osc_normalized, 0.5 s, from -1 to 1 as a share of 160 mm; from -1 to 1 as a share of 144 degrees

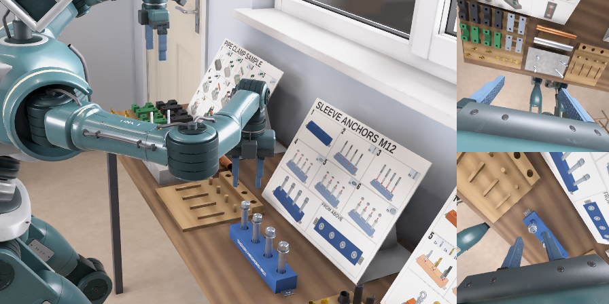R 453 -260 918, 0 0 -100, 91 -43 0, 40. L 402 253 1089, 0 0 -100, 0 -100 0, 110. Base. Camera -84 -1330 1547, 38 82 -42, 92 -40 4

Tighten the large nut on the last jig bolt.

[0.000, 0.000, 0.116, 0.000, 0.000, 0.000, 0.27, 0.000, 0.000, 0.000, 0.000, 0.000, 0.000, -1.00, 0.000, 0.000, 0.000]
